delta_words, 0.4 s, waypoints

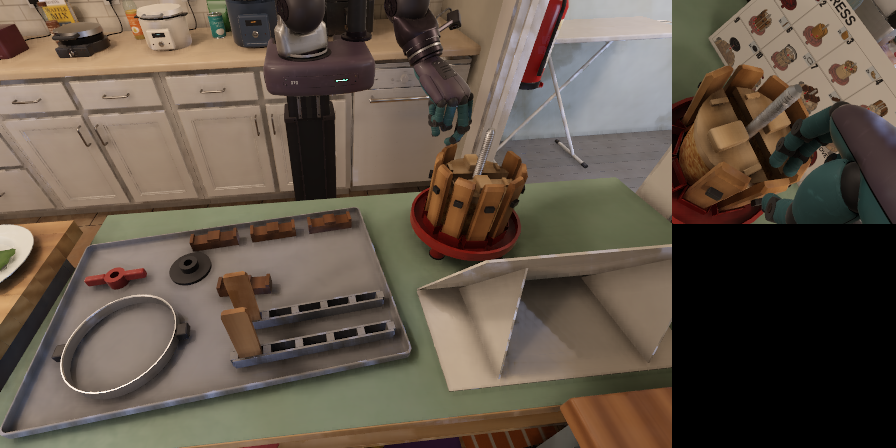R 203 323 596, 2 100 -2, 59 -3 -81, 22, tips 15 28 124, 23 65 125, 6 66 125, -10 40 65, -22 39 60. Base. Camera 1415, -1 68 73, 100 2 0

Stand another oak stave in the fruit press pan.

R left 127 down 7 near 98 cw 8 open 1t500500500i500500500m500500500r500500501l500500500
